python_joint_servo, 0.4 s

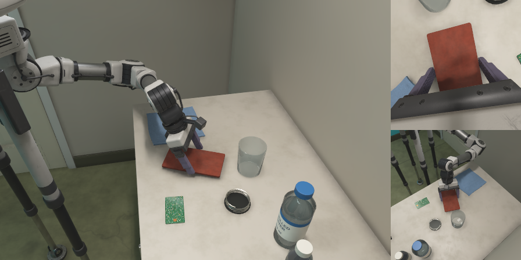R joints 18 71 79 113 124 94 -53, 408 -518 24, 14 -37 -92, -94 -34 -1, 97. Torso joints 610. Camera -132 -886 678, 64 43 -64, 56 -83 0
arm.servo_j([0.311, 1.236, 1.373, 1.975, 2.162, 1.642, -0.928])
arm.gripper.move(0.097)
torso.move(0.610)

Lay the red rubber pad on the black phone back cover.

arm.servo_j([0.302, 1.225, 1.389, 1.974, 2.175, 1.629, -0.924])
arm.gripper.move(0.091)
